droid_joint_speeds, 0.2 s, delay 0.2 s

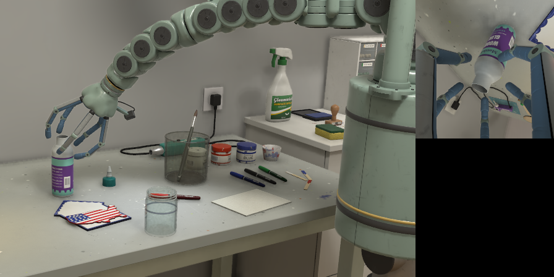R joints -45 31 4 5 4 9 -77, 673 515 142, 50 39 -77, -40 89 19, 78, tips 0 -45 191, 43 -14 191, 26 36 191, -26 36 191, -43 -14 191. Torso joints 253. Camera -903 1176 602, 79 -56 -25, -56 -82 5

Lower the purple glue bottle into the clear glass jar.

[0.00, 0.00, 0.00, 0.00, 0.00, 0.00, 0.00, 0.71, 0.000, 0.043, 0.000, -0.037, 0.015, 0.000, -0.024, -0.031, 0.000, 0.024, -0.031, 0.000, 0.037, 0.015, 0.000, 0.000]
